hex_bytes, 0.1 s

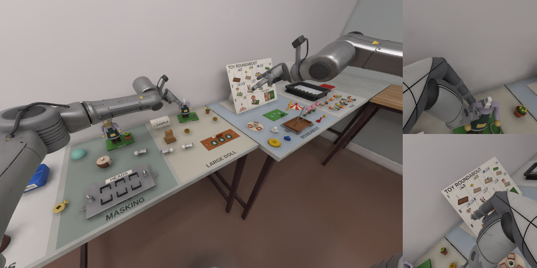R 230 190 583, -72 58 38, 47 0 88, 72, tips 9 -10 133, 16 110 135, 7 47 80, -11 44 71. L -125 352 721, 68 70 22, 36 -6 -93, 0, tips 17 -39 134, 17 -61 136, 7 -47 72, -11 -45 63. Base. Camera 463, 0 63 78, 100 0 0

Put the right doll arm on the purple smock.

8147E980680080080063D80083280C8007CE80D800800800800800800800800800800800800FF480082680D7F37DA80D800800800800800800800800800
